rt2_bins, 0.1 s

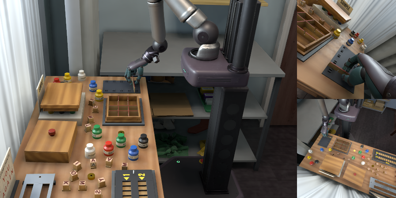R 371 -135 832, 7 1 -100, 100 4 7, 11, tips 14 34 124, 23 60 125, 6 60 125, -10 40 66, -21 39 59. Base. Camera 465 1538 1693, -9 -86 -50, -100 8 5

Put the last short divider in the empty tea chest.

0 128 128 128 128 128 128 231 128 130 128 128 126 128 128 126 128 128 128 128 128 128 128 128 128 128
